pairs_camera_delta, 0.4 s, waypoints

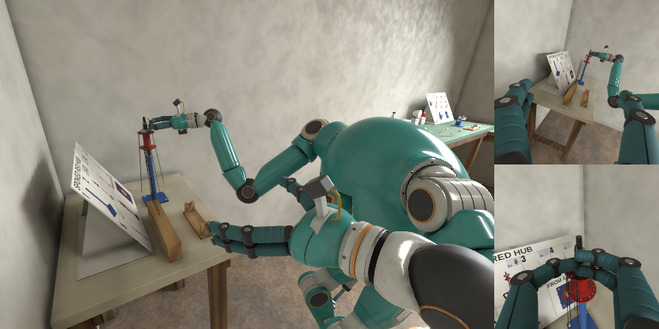R -362 -146 900, -99 10 0, -4 -36 93, 0, tips 0 -8 129, 12 5 130, -12 5 131. L 14 63 370, -68 -18 71, 70 -44 56, 126, tips 0 75 145, 12 -74 147, -12 -74 147. Base. Camera 525, 2 -93 -37

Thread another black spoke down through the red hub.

R: position x=+0 y=-2 z=-1 thumb thumb_x=+0 thumb_y=-2 thumb_z=+0 index index_x=+0 index_y=+3 index_z=+0 middle middle_x=+0 middle_y=+3 middle_z=+0 | base forward=+0 left=+0 turn_left=+0.0
